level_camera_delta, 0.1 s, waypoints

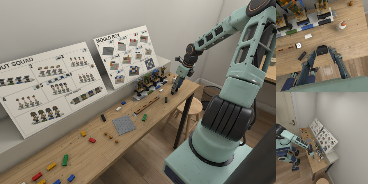R 261 579 807, -16 98 15, 70 0 71, 55. Base. Camera 635, 1 61 79, 100 -1 0

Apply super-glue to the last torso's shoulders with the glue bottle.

R500493500499500500500 B500500500
